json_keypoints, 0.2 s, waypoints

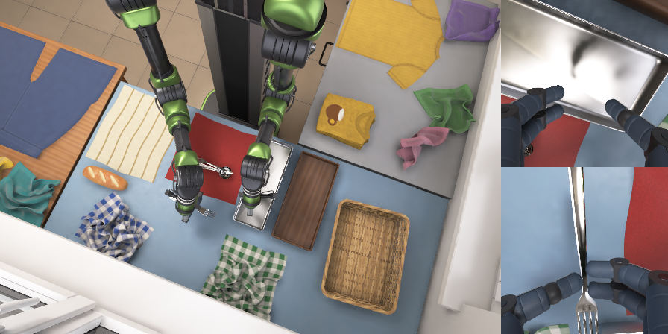R 529 68 57, 0 3 -100, -100 1 0, 3, tips 0 -10 128, 12 10 130, -12 10 129. L 428 260 63, 0 0 -100, 97 26 0, 45, tips 0 31 146, 12 -30 147, -12 -30 147. Base. Camera 583 305 1268, -22 -8 -97, -36 93 1
{"right": {"points": [528.9, 64.9, 177.0, 540.6, 68.4, 57.1, 517.7, 68.6, 57.1], "thumb": [0.0, -10.1, 127.9], "index": [11.5, 10.1, 130.3], "middle": [-11.5, 9.7, 129.3]}, "left": {"points": [428.7, 259.7, 182.9, 459.5, 268.2, 62.8, 397.2, 251.5, 63.0], "thumb": [0.0, 31.5, 145.6], "index": [11.5, -30.0, 146.9], "middle": [-11.5, -30.3, 146.7]}, "base": [0.0, 0.0, 0.000]}

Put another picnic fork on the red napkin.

{"right": {"points": [474.6, 69.3, 177.1, 485.3, 69.1, 57.1, 465.3, 69.5, 57.0], "thumb": [0.0, -6.0, 125.9], "index": [11.5, 6.4, 127.7], "middle": [-11.5, 6.2, 127.1]}, "left": {"points": [428.9, 259.5, 183.3, 459.9, 268.2, 63.2, 397.2, 251.4, 63.3], "thumb": [0.0, 31.7, 145.6], "index": [11.5, -30.2, 146.8], "middle": [-11.5, -30.7, 146.7]}, "base": [-0.5, -0.5, 0.000]}
